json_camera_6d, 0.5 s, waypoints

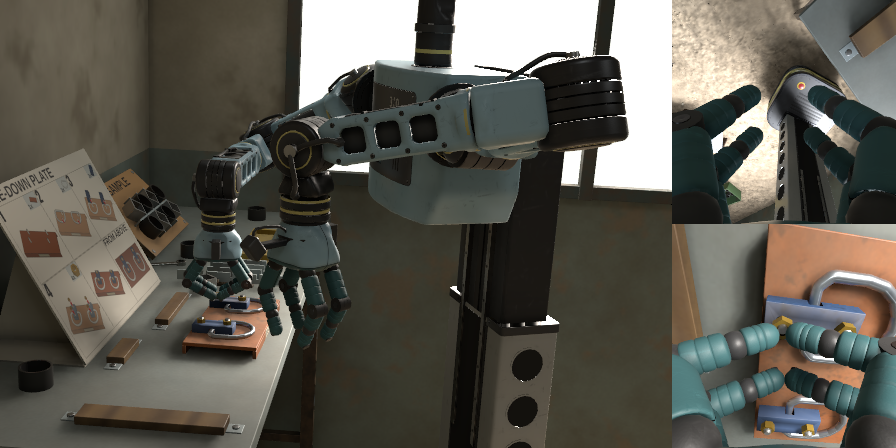R -210 137 1533, -4 97 24, 100 3 6, 3, tips 19 -11 109, 19 9 110, -19 8 109, -19 -8 109. L -42 125 1048, -4 97 23, -70 -19 69, 33, tips 19 25 131, 19 -25 131, -19 -25 131, -19 25 131. Base. Camera 546, 4 -97 -24
{"right": {"position": [-0.210, 0.137, 1.533], "rotation": [-0.048, -0.241, 0.969, 0.998, 0.030, 0.057], "gripper": 0.003, "thumb": [0.019, -0.011, 0.109], "index": [0.019, 0.009, 0.110], "middle": [-0.019, 0.008, 0.109], "ring": [-0.019, -0.008, 0.109]}, "left": {"position": [-0.042, 0.125, 1.048], "rotation": [-0.715, 0.137, -0.686, -0.698, -0.193, 0.690], "gripper": 0.033, "thumb": [0.019, 0.025, 0.131], "index": [0.019, -0.025, 0.131], "middle": [-0.019, -0.025, 0.131], "ring": [-0.019, 0.025, 0.131]}, "base": [0.000, 0.000, 0.000]}

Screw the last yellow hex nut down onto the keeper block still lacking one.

{"right": {"position": [-0.230, 0.134, 1.546], "rotation": [0.961, -0.025, 0.276, 0.274, 0.242, -0.931], "gripper": 0.000, "thumb": [0.019, -0.007, 0.107], "index": [0.019, 0.003, 0.105], "middle": [-0.019, 0.003, 0.105], "ring": [-0.019, -0.002, 0.105]}, "left": {"position": [-0.042, 0.125, 1.048], "rotation": [-0.715, 0.138, -0.686, -0.698, -0.193, 0.690], "gripper": 0.033, "thumb": [0.019, 0.024, 0.131], "index": [0.019, -0.025, 0.131], "middle": [-0.019, -0.026, 0.131], "ring": [-0.019, 0.025, 0.131]}, "base": [0.000, 0.000, 0.000]}
